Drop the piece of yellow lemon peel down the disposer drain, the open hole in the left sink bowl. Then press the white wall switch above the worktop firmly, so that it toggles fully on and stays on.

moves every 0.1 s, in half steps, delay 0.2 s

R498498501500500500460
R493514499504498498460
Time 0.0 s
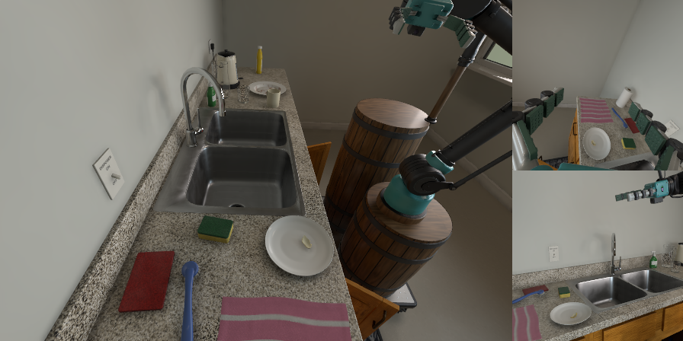C540 R589517380469523408405490529116

R481540494508496498460
R468564490512494498500
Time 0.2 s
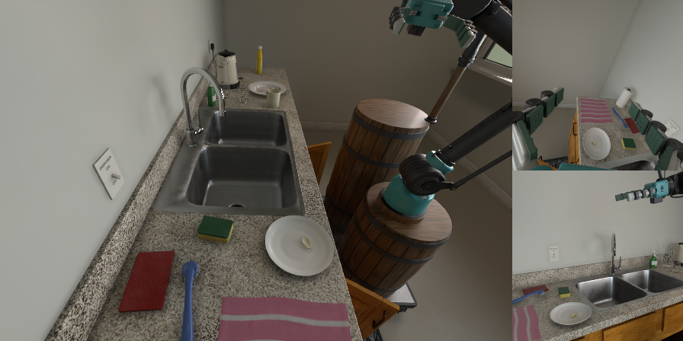C540 R588518380470524408405490528116

R458580489517492498460
R453590489519490497461
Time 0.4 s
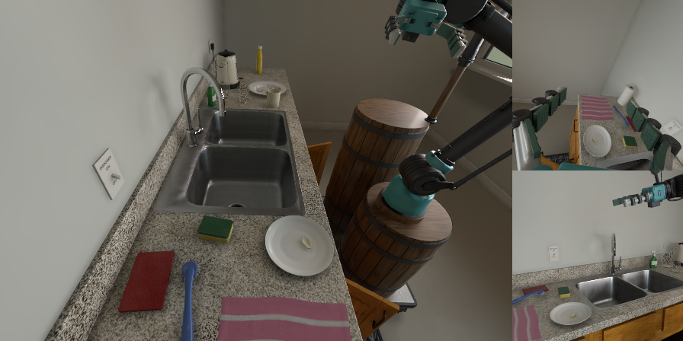C540 R586523379472527408404490527104

R452592487520490496500
R454592486520490496500
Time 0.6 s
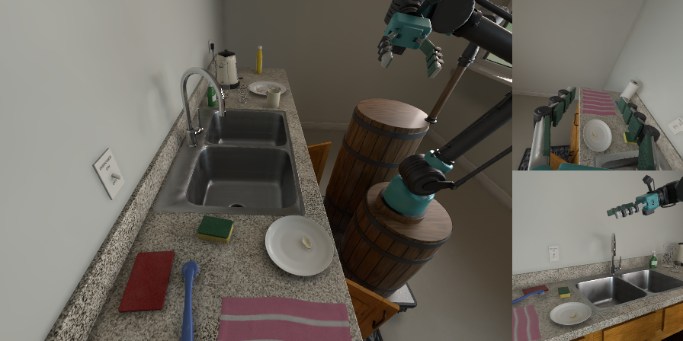C540 R580535377476535409403489521076

R455592488521492498500
R455592488521492498500
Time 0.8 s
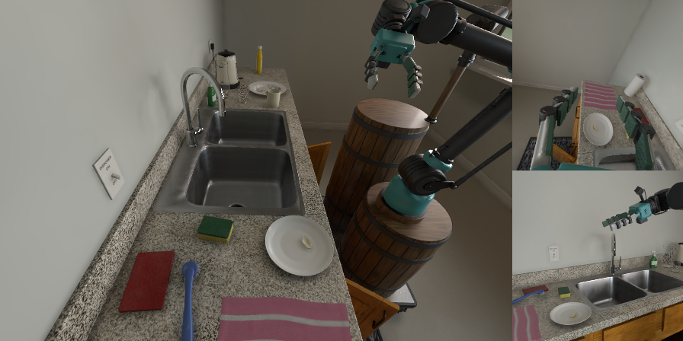C540 R575545375481542411402489516068

R455590488520490496500
R454590486520490496500
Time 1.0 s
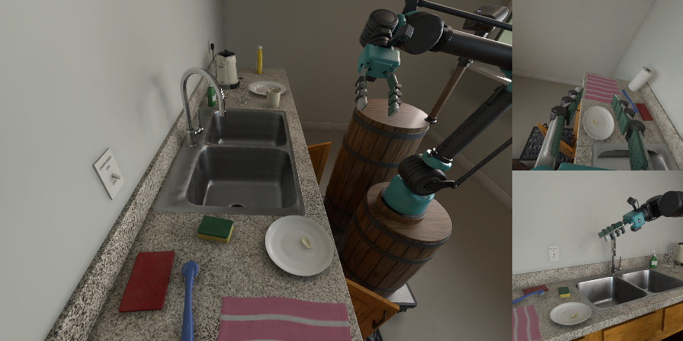C540 R571553374483547413402489514058

R454590486520492496500
R455590488521492498500
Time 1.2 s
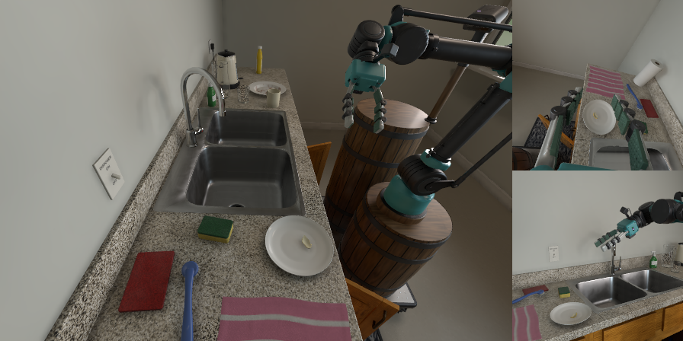C540 R566564373487553416401490509058

R457590487521490498500
R458590486520490496500
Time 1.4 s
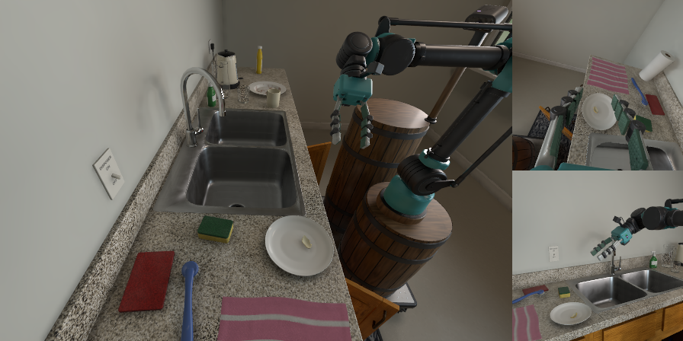C540 R560577370491561421401491504058

R458592486520490496500
R459592483520490496500
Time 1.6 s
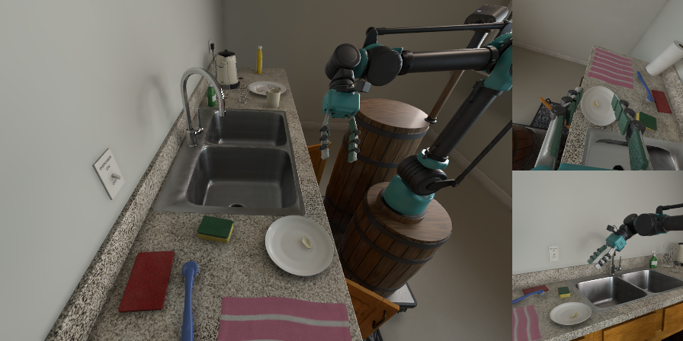C540 R556584369494565424400491500058

R461592482521492498500
R465592480521492498500
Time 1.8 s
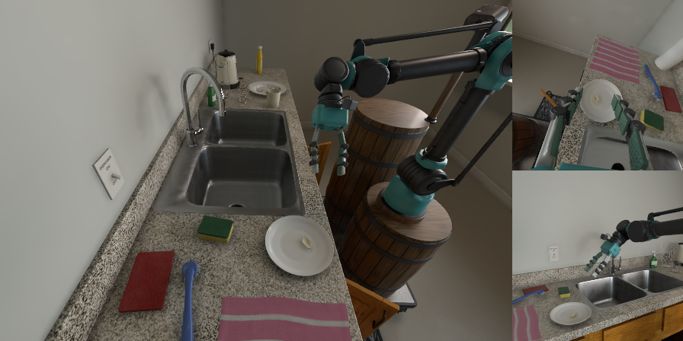C540 R551595367498571429400493495058

R468590478520490496500
R473586476519490497500
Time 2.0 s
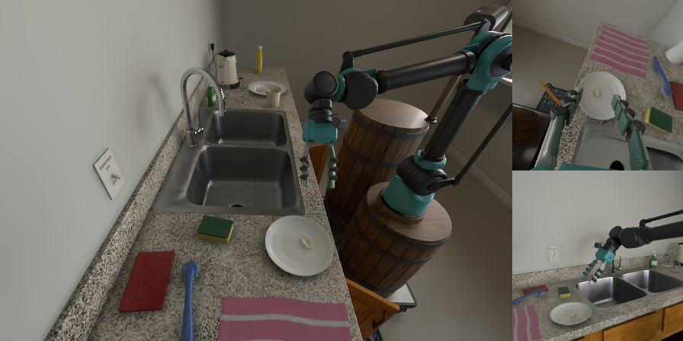C540 R546608364502577437401496491058

R481578474517492498500
R492558477513494500500
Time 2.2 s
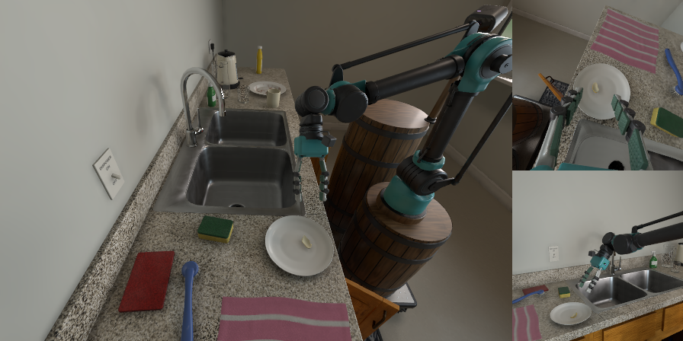C540 R543616362505581441401497487058

R500538484509496500500
R503520489504498500500
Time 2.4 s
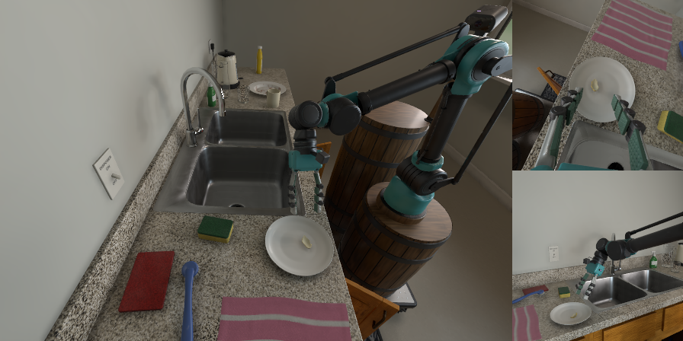C540 R542624359508584446401499484058

R502508495
R502502499502500499500
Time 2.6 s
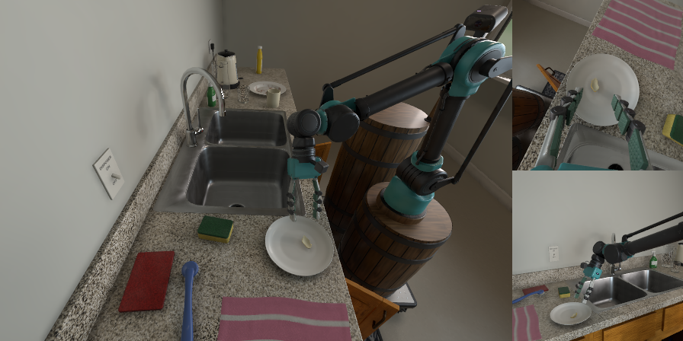C540 R542628358509585448401500483058

hold
hold
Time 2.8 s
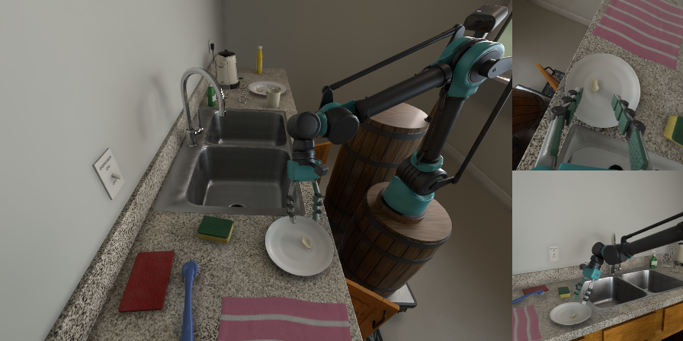C540 R542629357509585449401500483058

hold
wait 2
R504494503
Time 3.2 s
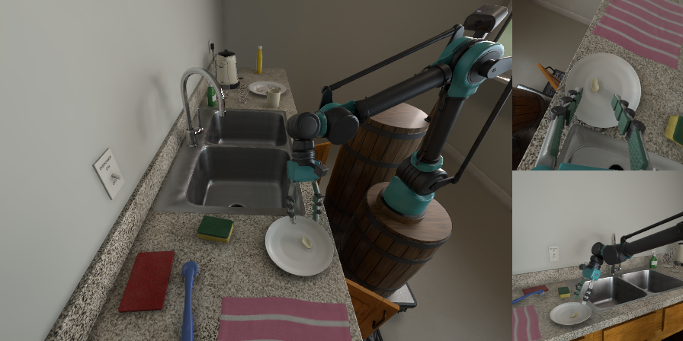C540 R542629357509586449401500483058

hold
hold
R504500498500500500489
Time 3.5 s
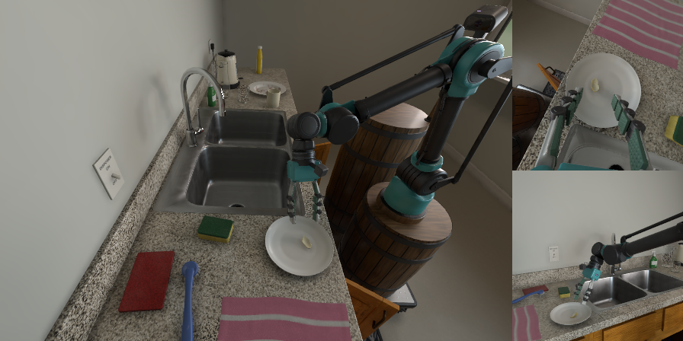C540 R542629357509586449401500483058

R509520486
R514542475501502502500
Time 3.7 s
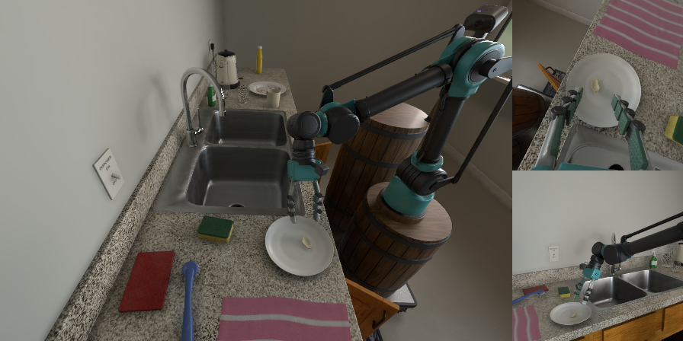C540 R542629357509586449401500483058

R514550470501504502500
R511544474
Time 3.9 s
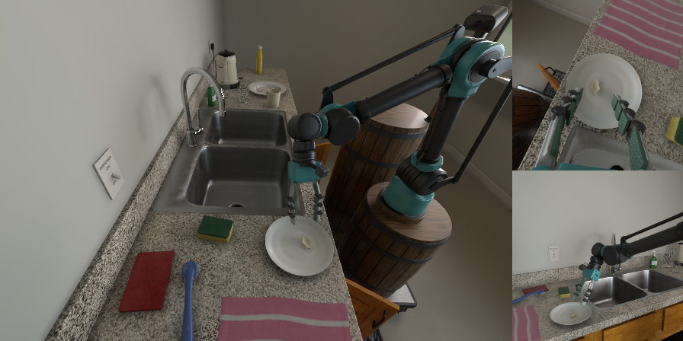C540 R543632355509586449401500483057

R508532480
R504522486
